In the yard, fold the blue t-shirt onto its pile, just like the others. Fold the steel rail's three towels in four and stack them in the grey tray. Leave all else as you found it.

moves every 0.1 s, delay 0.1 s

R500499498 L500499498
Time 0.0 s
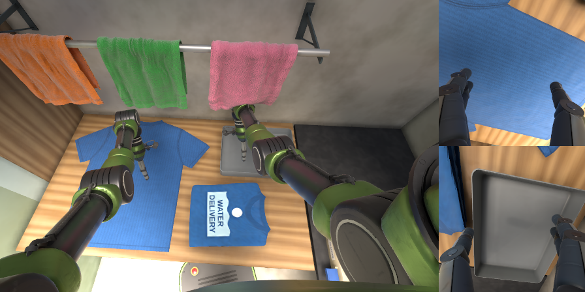C558 R525714383500600500480500598126t500425646i512574647m488574647e537628321 L416714361500600500520500402126t500575645i512426647m488426647e429628299 E488559

E509497
E533489
E566478
E599467
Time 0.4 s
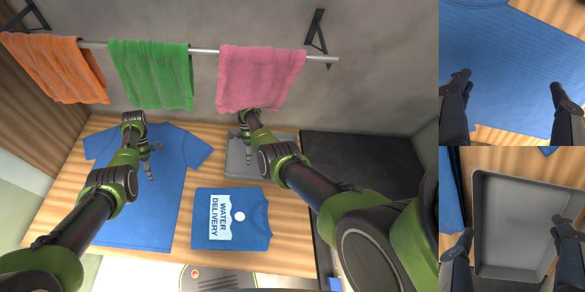C557 R535714381500600500487500599126t500425646i512574647m488574647e543628317 L425715366500600499513499401126t500575645i512426647m488426647e434628303 E492557

E624458
E637454
R500498498 L500498498 E634455
E617461
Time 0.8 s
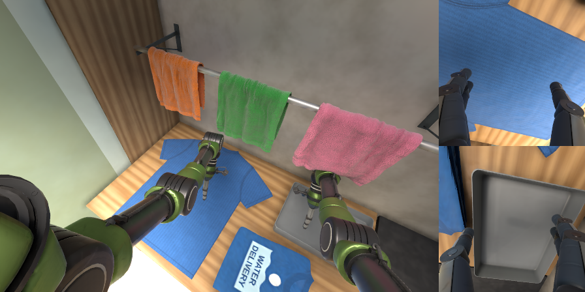C547 R602717341500600500537500593126t500425646i512574647m488574647e579631282 L500718382500600500463499407126t500575645i512426647m488426647e476631323 E521547

E587471
hold
hold
hold
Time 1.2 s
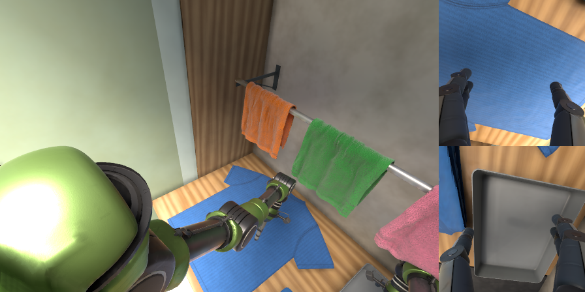C540 R635720296500600500568500574126t500425646i512574647m488574647e591633249 L553720371500600500432500426126t500575645i512426647m488426647e510633324 E542540

hold
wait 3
E496500
E477498
E446495
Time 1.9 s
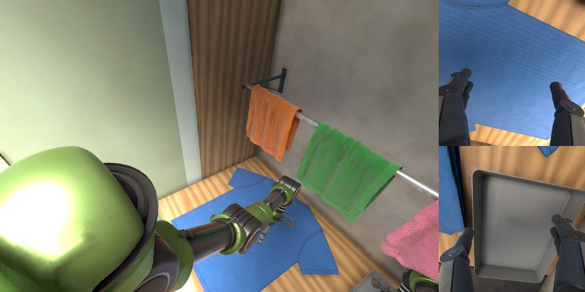C540 R636720294500600500569500573126t500425646i512574647m488574647e592634248 L555720370500600500431499427126t500575645i512426647m488426647e511633323 E543540

E412491
E385488
E373487
E379488
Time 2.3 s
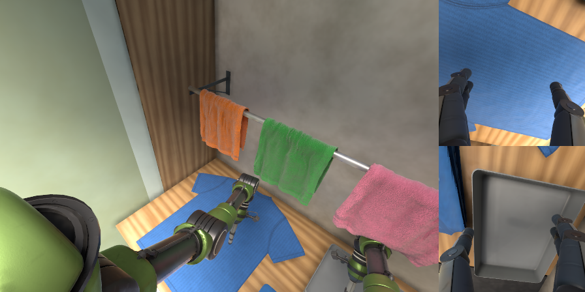C538 R610720332500600500544500590126t500425646i512574647m488574647e582634274 L511721380500600500456499410126t500575645i512426647m488426647e483634323 E525538

E402490
E437494
hold
hold
